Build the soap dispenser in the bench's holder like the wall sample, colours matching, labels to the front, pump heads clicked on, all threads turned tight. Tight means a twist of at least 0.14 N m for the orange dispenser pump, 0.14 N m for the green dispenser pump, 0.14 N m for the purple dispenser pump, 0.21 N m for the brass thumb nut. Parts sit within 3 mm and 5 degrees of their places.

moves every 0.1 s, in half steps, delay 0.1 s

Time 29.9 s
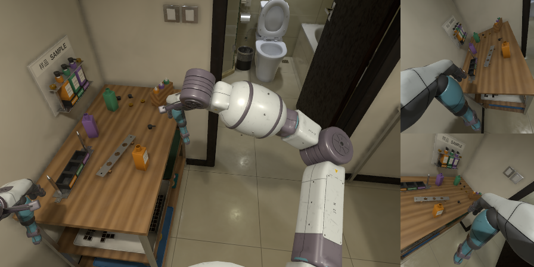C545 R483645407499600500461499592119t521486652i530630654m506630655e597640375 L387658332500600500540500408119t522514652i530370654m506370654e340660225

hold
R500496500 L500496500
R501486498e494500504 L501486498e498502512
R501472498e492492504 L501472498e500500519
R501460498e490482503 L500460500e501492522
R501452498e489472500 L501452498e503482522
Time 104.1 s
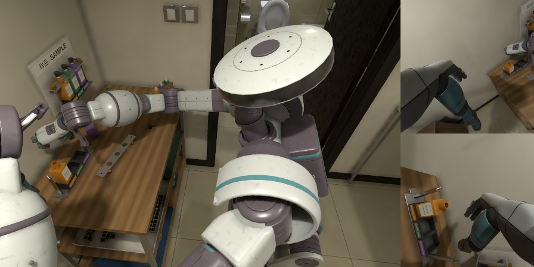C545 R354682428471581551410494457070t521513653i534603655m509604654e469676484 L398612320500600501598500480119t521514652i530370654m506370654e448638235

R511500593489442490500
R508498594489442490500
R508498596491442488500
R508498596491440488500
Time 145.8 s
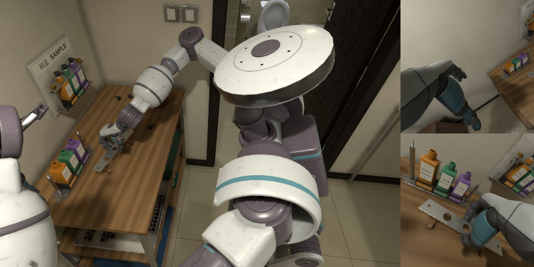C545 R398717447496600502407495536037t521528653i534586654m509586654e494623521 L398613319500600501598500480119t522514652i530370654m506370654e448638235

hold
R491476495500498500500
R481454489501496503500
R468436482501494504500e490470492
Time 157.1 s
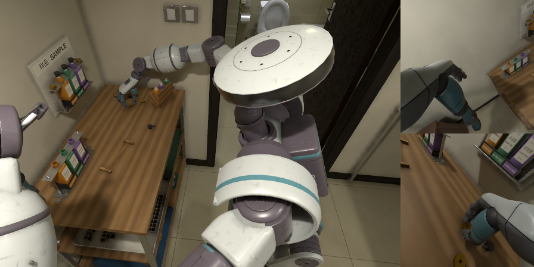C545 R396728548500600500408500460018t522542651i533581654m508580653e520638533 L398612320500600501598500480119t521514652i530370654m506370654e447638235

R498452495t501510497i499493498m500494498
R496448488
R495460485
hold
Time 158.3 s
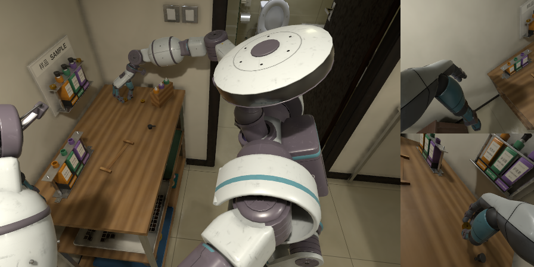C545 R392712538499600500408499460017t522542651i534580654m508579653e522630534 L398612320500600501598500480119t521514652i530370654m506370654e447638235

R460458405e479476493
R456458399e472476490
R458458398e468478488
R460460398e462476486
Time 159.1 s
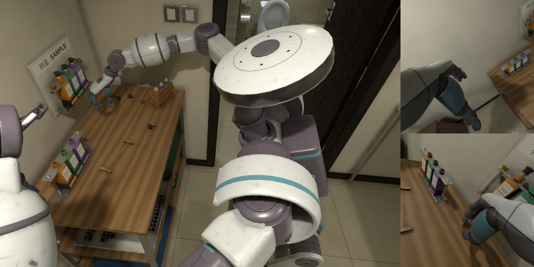C545 R377696501500600500408500460017t522542651i534580654m508579653e510621529 L398612320500600501598500480119t521514652i530370654m506370654e447637235

R458460400e444472471
R458458398e445470469
R458458398e445468465
R460462400
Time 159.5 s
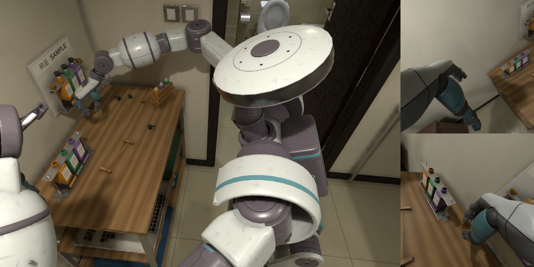C545 R368688481500600500408500460017t523542652i533580654m508578654e499616524 L398612320500600501598500480119t521514652i530370654m506370654e447638235

R459462407
R468482418
R471494432e462488471
R481514453e470494476 Le498500499
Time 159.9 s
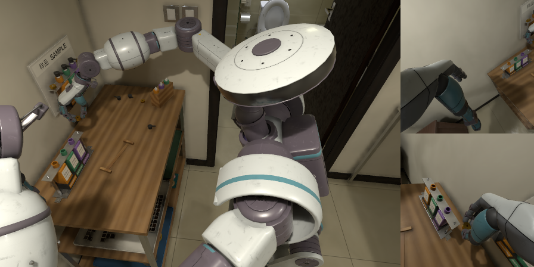C545 R361681462500600500408500460017t523542652i533580654m508578654e488611516 L398613319500600501598500480119t522514652i530370654m506370654e448637235

R489532471
R495532485
R499536496
R500524500
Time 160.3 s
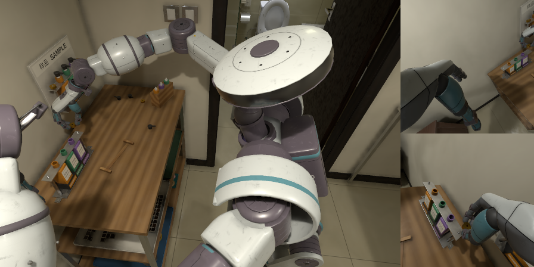C545 R358687454500600500408500460017t523542652i533580654m508578654e483613513 L398613320500600501598500480119t521514652i530370654m506370654e448637235

hold
hold
hold
hold
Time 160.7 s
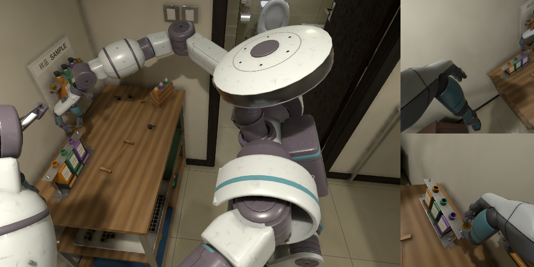C545 R358689454499600500408499460017t523542652i533580654m508578654e483613513 L398613320500600501598500480119t521514652i530370654m506370654e448637235

hold
R503504503
R507510505500502500500
R509514505
R507516505
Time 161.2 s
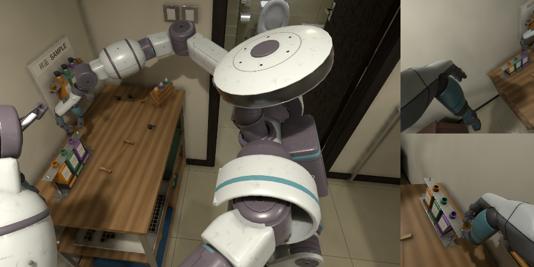C545 R359690455499600500408499461017t523542652i533580654m508578654e483614513 L398613320500600501598500480119t521514652i530370654m506370654e448637234

R503516503
R500516500
hold
hold
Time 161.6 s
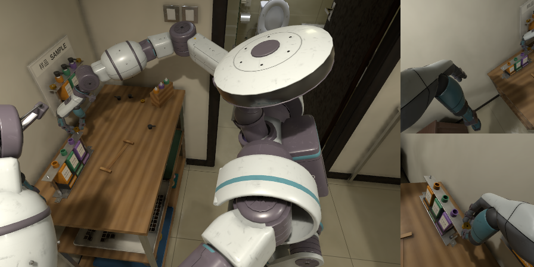C545 R359692455499600500408499461017t523541652i533579654m508578654e484615514 L398612320500600501598500480119t521514652i530370654m506370654e448637234

hold
R500492500e499486497
R500478500e503480499
R498476499e503484499
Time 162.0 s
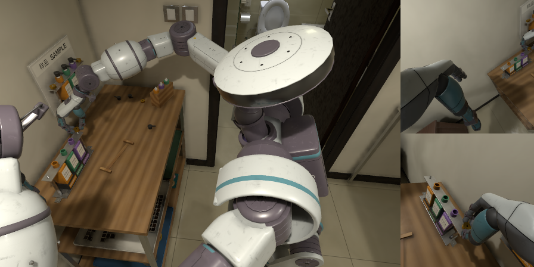C545 R359691455499600500408499461017t523541652i533579654m508578654e484614514 L398613320500600501598500480119t522514652i530370654m506370654e448637234

R500488500e500498500
hold
hold
hold
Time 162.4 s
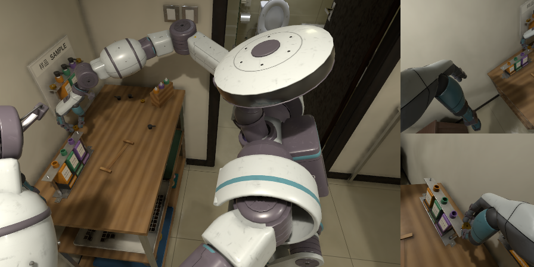C545 R359689455500600500408500461017t523541652i533579654m508578654e484613513 L398613319500600501598500480119t521514652i530370654m506370654e448637234

hold
R500508500501500503500
R497516501503498503500
R497524501
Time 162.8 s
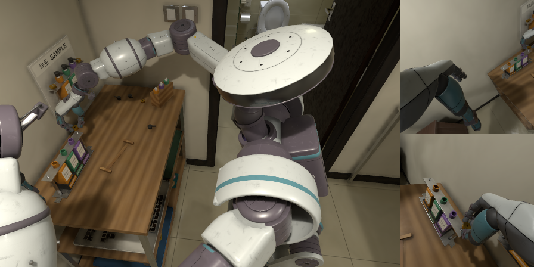C545 R359690455498600500408499461017t523541652i533579654m508578654e484613514 L398612320500600501598500480119t521514652i530370654m506370654e448637234

R498522499
R500514500
hold
R500510500
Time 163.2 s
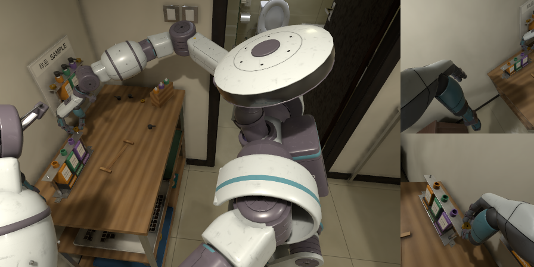C545 R359692456498600501408498460017t523542652i533579654m508578654e484614513 L398612320500600501598500480119t522514652i530370654m506370654e448637234

hold
hold
R500492500
R500478500
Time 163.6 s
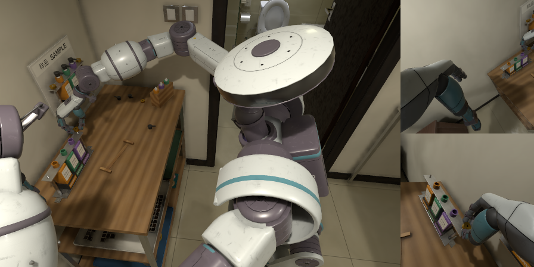C545 R359692455498600501408498460017t522541652i533579654m508578654e484614513 L398612320500600501598500480119t521514652i530370654m506370654e448637234

R498476499
R500486500
hold
hold
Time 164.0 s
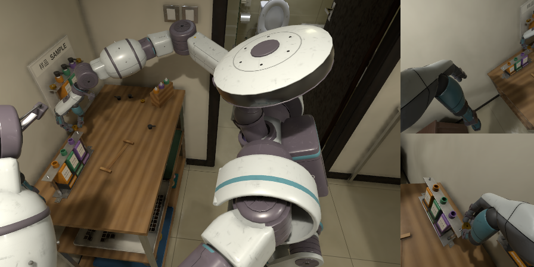C545 R359689455498600501408499460017t523541652i533579654m508578654e484613514 L398612319500600501598500480119t521514652i530370654m506370654e448637234

hold
R499510502
R499518502500502500500e495498496
R501524503e496504499
R500520500e498506499
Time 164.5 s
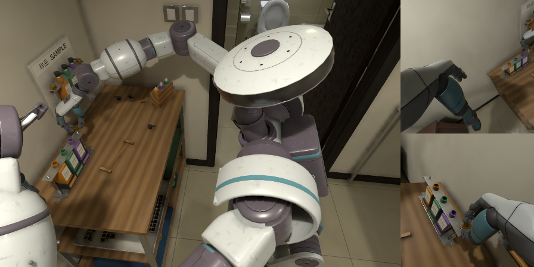C545 R359691456498600501408499461017t523541652i533579654m508578654e484613513 L398612320500600501598500480119t522514652i530370654m506370654e448637234

R502518501e496508499
Rt500511497m501496499e500502500
hold
hold
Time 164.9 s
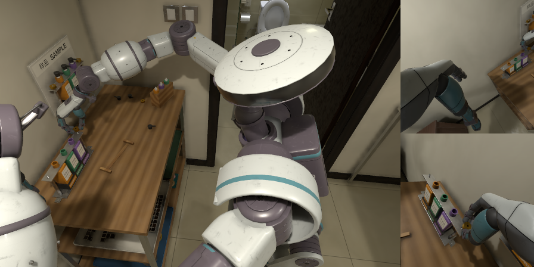C545 R358693456498600501408498461016t523542652i533579654m508578654e484614513 L398612320500600501598501480119t521514652i530370654m506370654e448637234

hold
R500490500
R500476500
R500476500
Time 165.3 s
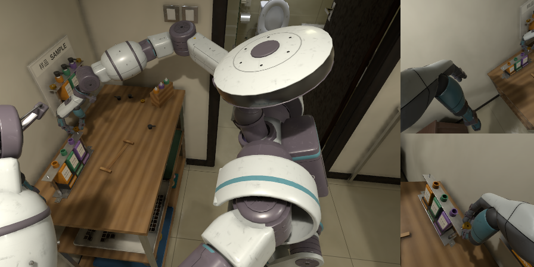C545 R359692456498600501408498461017t522541652i533579654m509578654e484614514 L398613320500600501598500480119t521514652i530370654m506370654e447637235

hold
hold
R500500500
hold
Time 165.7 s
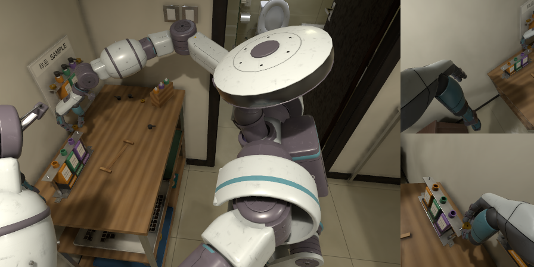C545 R359689456498600501408499461017t522541652i533579654m509579654e484613514 L398612320500600501598500480119t521514652i530370654m506370654e447637235

R500502500496500501500
R500508500485500499500
R499516502481500500500
R497520501483498500500e506526506
R500520500
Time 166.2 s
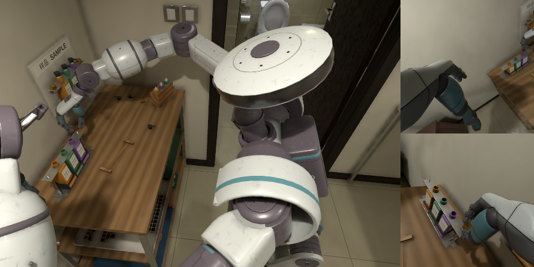C545 R359691456498600494408496461017t522541652i533579654m509579654e485617515 L398612319500600501598500480119t521514652i530370654m506370654e447637235

R498516499496500501500t502511497m500495498
R501514498
hold
hold
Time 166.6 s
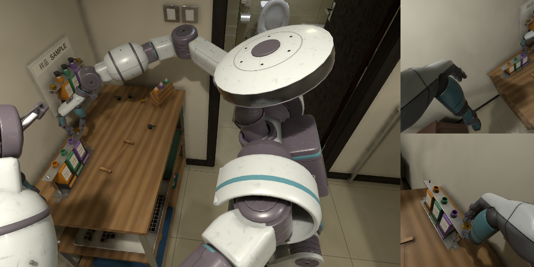C545 R359694455498599489408494461017t522541652i533579654m509578654e486619515 L398612319500600501598500480119t521514652i530370654m506370654e448637234

hold
hold
R498502499t501509498i499495499m500497499
R498504499t500503499i500498499m500499499
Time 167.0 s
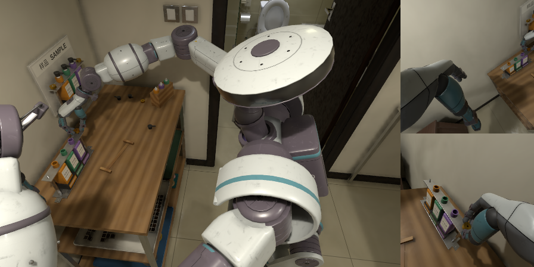C545 R359694455498599489408494461017t522541652i533579654m509578654e486619515 L398612320500600501598500480119t521514652i530370654m506370654e448637234

Rt500499500i500501500m500501500
hold
R500502500i500501500m500501500
Rt500500499i500501500m500501500
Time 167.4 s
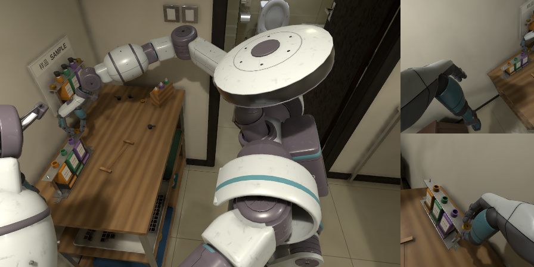C545 R358695455498599489408494461020t522539652i534580654m509579654e485620515 L398612320500600501598500480119t521514652i530370654m506370654e448637234

Rt500498500i500503500m500504500
Rt500496500i500505500m500504500
Ri500503500
Rt500496500m500502500
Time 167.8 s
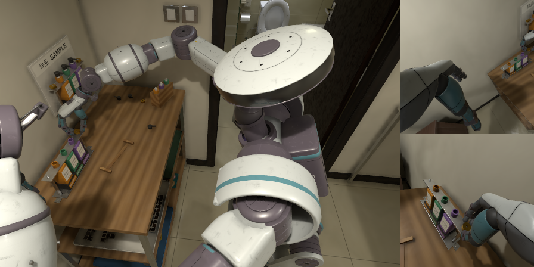C545 R358695455498599489408494461025t522537652i534583654m509582654e485620515 L398612320500600501598500480119t521514652i530370654m506370654e448637234

hold
R498500499502500501500t499497501m500502501
R490498492511500498500
R483498483522500497500
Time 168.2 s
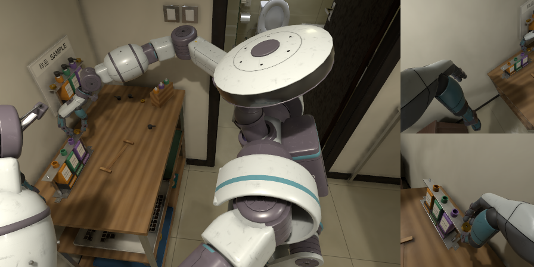C545 R358695455498599490408494461032t522532653i534584654m509585654e485620515 L398612320500600501598500480119t521514652i530370654m506370654e448637234

R480496472520500497500t500499500i500501500
R484500467
R484500469
R480500474t502507499e476494478
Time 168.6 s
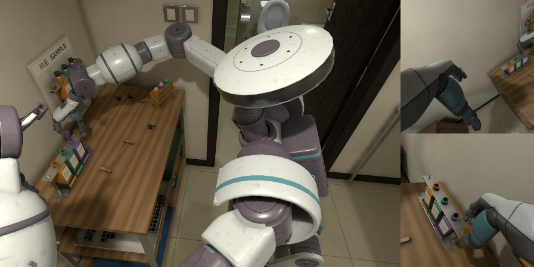C545 R355695451500600501408500461041t520523654i534585654m509585654e479615510 L398613319500600501598500480119t521514652i530370654m506370654e448637234

R472500483t501511499
R467500492t499514498
R466502507t496515498
R472502520499498502500
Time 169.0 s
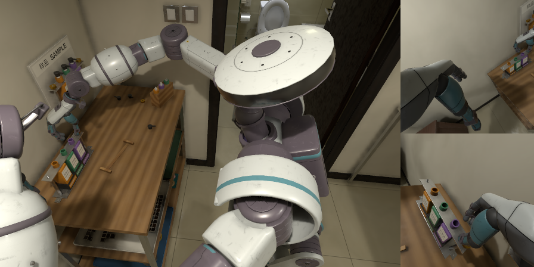C545 R350694447500600501408500461034t527531653i534585654m509585654e474616505 L398612319500600501598500480119t521514652i530370654m506370654e448637234

R482502532t492507499
R496502535t494501500
R511502529t496498500
R519500524t497495501
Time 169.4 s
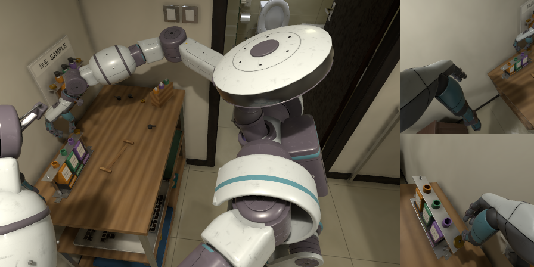C545 R348695453499600500408500460025t520540652i534585654m509585654e474617505 L398613320500600501598500480119t522514652i530370654m506370654e448637234

R525500513t499493501e521492518
R529502502t501491502e518486515
R531502492t503490502e515486512
R526502480t506491502e510490508
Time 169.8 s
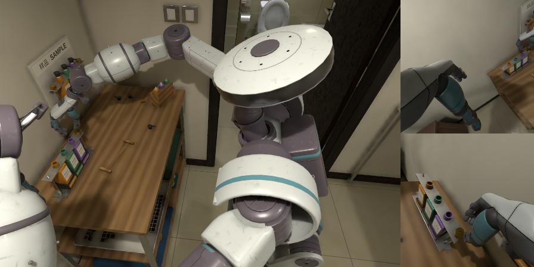C545 R352695456499600500408499460029t514536652i534585654m509585654e478616509 L398613320500600501598500480119t521514652i530370654m506370654e448637234

R517500470t508493501e500492500
R507502464t509498501e490496492
R491498467t508502500
R480500472t506506500
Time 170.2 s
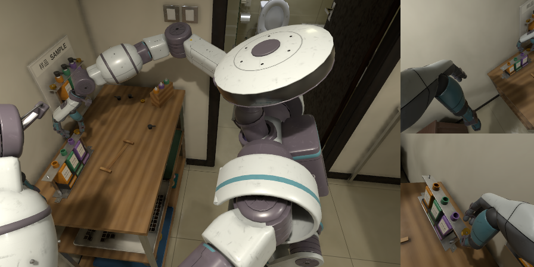C545 R355695451499600500408500460042t521522654i534585654m509585654e479615510 L398612320500600501598500480119t521514652i530370654m506370654e448637234

R473500482t503509499
R469500493t500511499
R470500506t497511498
R474500518t494509498
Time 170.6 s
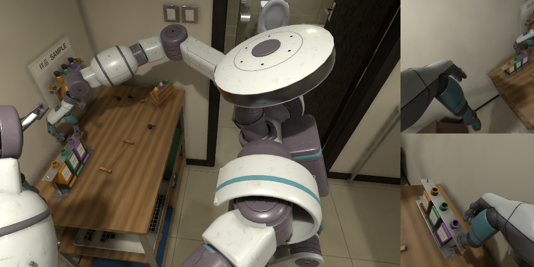C545 R350695447500600500408500460037t529528654i534585654m509585654e475616506 L398612319500600501598500480119t522514652i530370654m506370654e448637234

R483500530t492505499
R494500534t491501500
R507502532t492497501
R518502526t494494501
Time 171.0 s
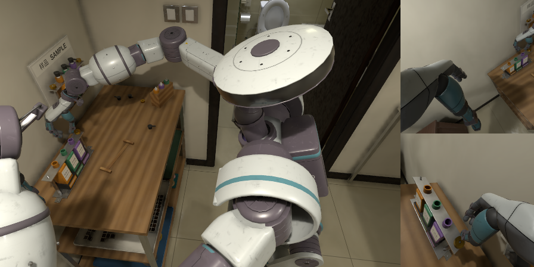C545 R348695453499600500408500460024t522541651i534585654m509585654e475618506 L398613319500600501598500480119t521514652i530370654m506370654e448637234

R526502516t496491502e519490518
R530500505t499489502
R531500492t501488502
R526500480t504489502
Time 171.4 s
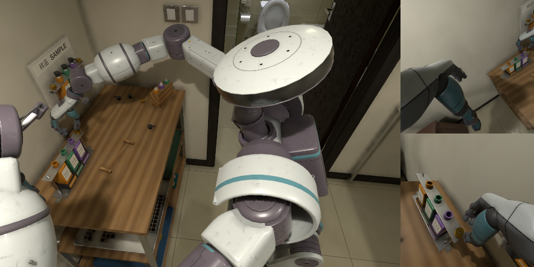C545 R352695456499600500408499460030t515534652i534585654m509585654e478616509 L398613320500600501598500480119t521514652i530370654m506370654e448637234

R517500472t507493501
R505500468t508498501
R493500468t508502500
R481500470t506506500
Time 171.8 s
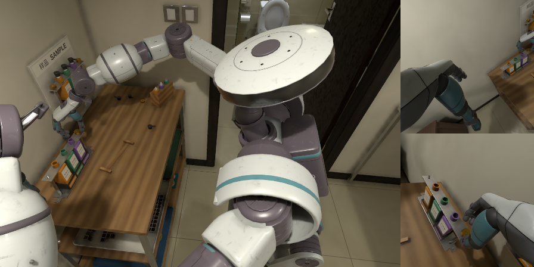C545 R355695451499600500408499460043t519522654i534585654m509585654e479615510 L398612320500600501598500480119t521514652i530370654m506370654e448637234

R473502480t504509499
R469502493t501511499
R469500508t498512498
R472500520t495511498e489504490
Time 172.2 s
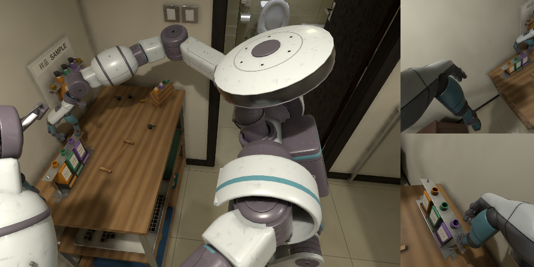C545 R351695447500600500408500460038t529526654i534585654m509585654e475616506 L398612319500600501598500480119t522514652i530370654m506370654e448637234

R483500530t492508498
R491498535t490503499
R507498532t490499500
R518500526t492495501
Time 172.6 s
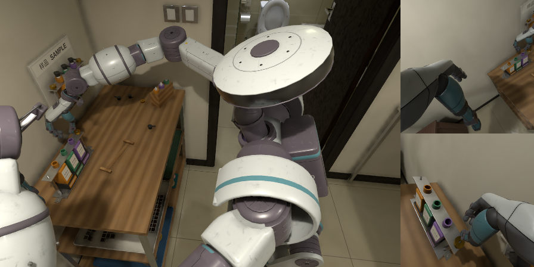C545 R348694453500600500408500460025t524540651i534585654m509585654e474617505 L398613319500600501598500480119t522514652i530370654m506370654e448637234

R526502516t494491502
R530500505t498490502
R531502492t501489502
R526502482t504490502e512488509
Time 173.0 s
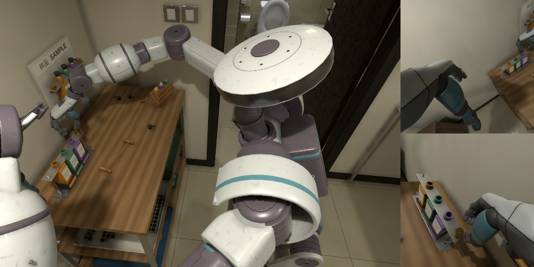C545 R352694456499600500408499460029t515535652i534585654m509585654e478617509 L398613320500600501598500480119t521514652i530370654m506370654e448637234

R515502471t506493502e499486497
R503500467t508497501
R491502465t508501501
R481502463t508505500
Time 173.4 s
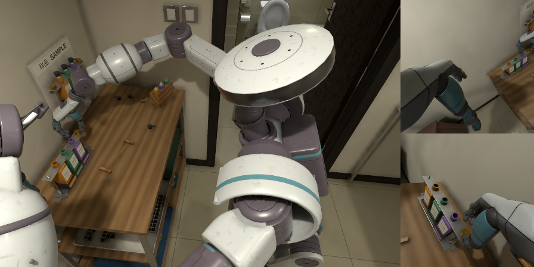C545 R355694451499600500408500460043t518522654i534585654m509585654e479615510 L398612320500600501598500480119t521514652i530370654m506370654e448637234

R468502465t506509500
R456502474t502512499
R451502499t499510499
R456500529t497504499e481514482
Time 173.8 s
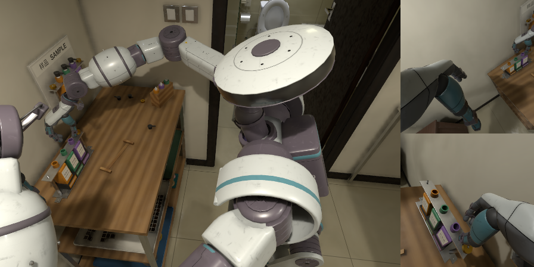C545 R349695445500600500408500460035t525530654i534585654m509585654e474616505 L398613319500600501598500480119t521514652i530370654m506370654e448637234

R476498553t497500499e496508499
R502500558t497498500
R529498543
R547502517
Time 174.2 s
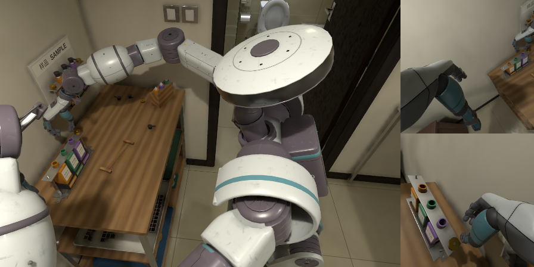C545 R345695455500600500408500460034t522531653i534585654m509585654e472618504 L398612320500600501598500480119t521514652i530370654m506370654e448637234

R549498494
R540498483
R528502470t504498500e507484505
R515504459t508497501
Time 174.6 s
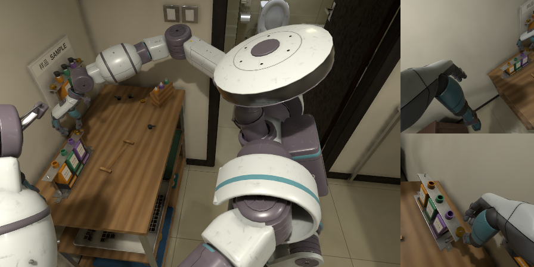C545 R354694455499600500408499460033t515531653i534585654m509585654e479617510 L398612320500600501598500480119t521514652i530370654m506370654e448637234

R497502456t510501500
R485506460t511505500
R482506472t510509500
Rt506511499
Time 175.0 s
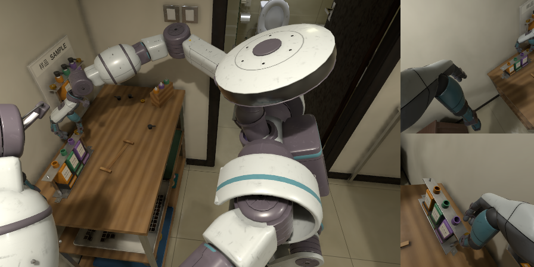C545 R354694448500600500408500460040t524524654i534585654m509585654e477615508 L399612320500600501598500480119t522514652i530370654m506370654e448637234

Rt501508499
Rt496501500
Rt495498500
Rt495497500
